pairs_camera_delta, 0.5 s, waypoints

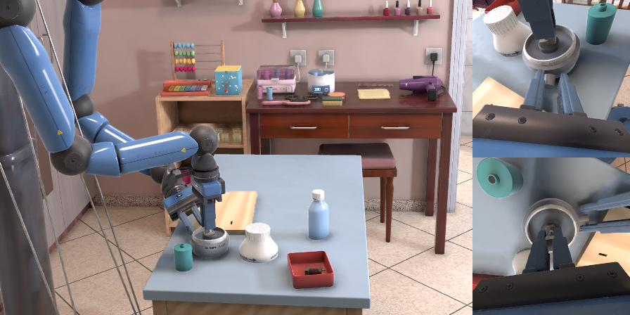R -72 169 1803, 4 94 33, -36 -29 88, 12. L -101 193 1878, 48 69 -53, -86 47 -17, 24. Base. Camera 830, -4 -94 -33

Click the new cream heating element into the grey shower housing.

R: position x=+0 y=+0 z=+0 rotation rx=-0.2 ry=-0.1 rz=+0.2 grip=-12 | L: position x=+2 y=+1 z=+1 rotation rx=-0.5 ry=+0.1 rz=+0.3 grip=-1 | base forward=+0 left=-1 turn_left=+0.0
